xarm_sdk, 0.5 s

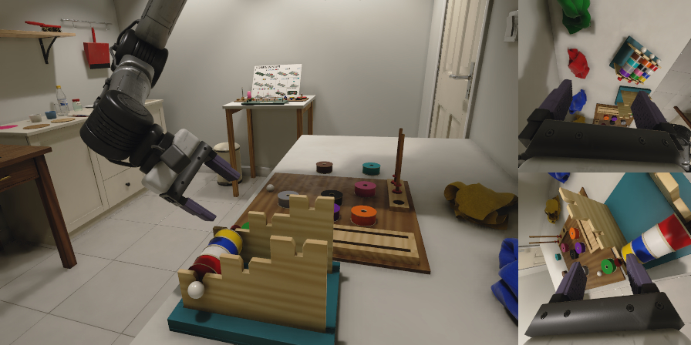R 248 -210 155, -34 64 -69, 74 -28 -61, 64. L 606 136 401, 0 0 -100, 0 -100 0, 94. Base. Camera 654 6 356, -88 -31 -35, -32 95 -6
right.set_servo_cartesian([247.8, -210.4, 155.1, -138.3, -22.4, 50.8])
right.set_gripper_position(583)
left.set_servo_cartesian([606.3, 135.5, 401.4, 180.0, 0.0, 0.0])
left.set_gripper_position(850)
base.move(0.0, 0.0, 0.0)

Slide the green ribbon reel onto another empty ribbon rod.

right.set_servo_cartesian([166.1, -201.6, 141.5, -156.0, -32.9, 67.1])
left.set_servo_cartesian([606.4, 135.5, 401.5, 180.0, 0.0, 0.0])
